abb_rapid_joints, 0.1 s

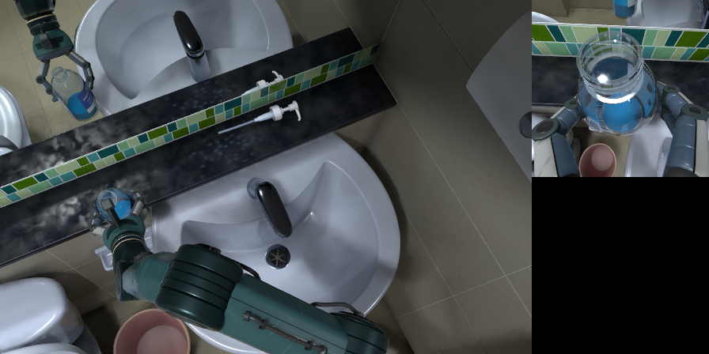R joints 59 -59 56 100 62 -40 60, 603 -254 963, 59 -57 -58, -66 -74 6, 59, tips 0 -38 122, 10 34 123, -10 36 123. Torso joints 767. Camera 263 -39 1947, 8 -36 -93, -94 -34 5
MoveAbsJ [59.2,-58.6,56.1,99.8,61.5,-40.0,59.7], vmax, fine, tool0;
g_MoveTo 59.0;
Set_thumb [0.0,-38.3,122.1];
Set_index [9.7,33.9,123.1];
Set_middle [-9.7,36.3,123.1];
Set_torso [767.4];

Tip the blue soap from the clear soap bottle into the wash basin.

MoveAbsJ [57.7,-61.7,52.8,109.8,71.2,-47.8,62.3], vmax, fine, tool0;
g_MoveTo 44.0;
Set_thumb [0.0,-21.3,120.1];
Set_index [9.7,19.1,121.1];
Set_middle [-9.7,22.5,121.7];
